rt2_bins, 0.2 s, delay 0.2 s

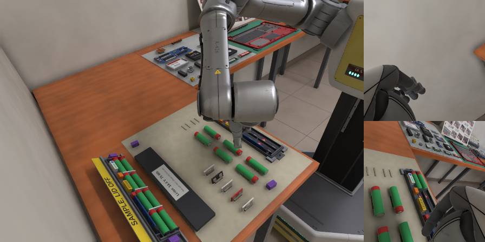R 575 -143 66, 2 2 -100, -72 -69 -3, 4, tips 17 36 122, 19 66 124, 7 47 80, -11 43 71. L 625 299 306, 0 0 -100, -100 0 0, 104, tips 9 10 133, 25 -112 135, 6 -113 135, -11 -113 131. Base. Camera 930 140 530, -41 -64 -65, -79 61 -10

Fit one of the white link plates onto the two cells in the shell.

0 148 158 126 120 134 167 245 128 128 128 128 128 128 128 128 128 128 128 128 128 128 128 128 128 128 0 128 128 128 128 128 128 128 128 128 128 128 128 128 128 128
